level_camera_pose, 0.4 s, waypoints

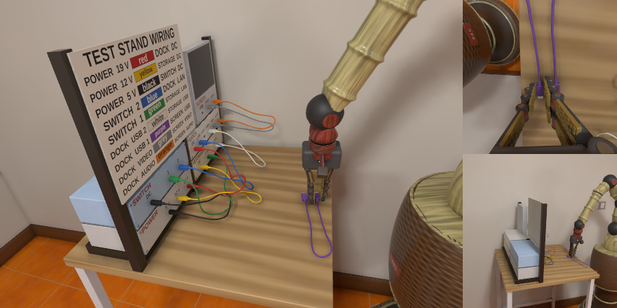R 192 525 671, 3 98 19, -99 -1 17, 15. Base. Camera 549, -5 48 88, 99 10 0
R548631418503598519401499517015 B500500500

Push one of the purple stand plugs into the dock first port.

R548630418503598519401499517000
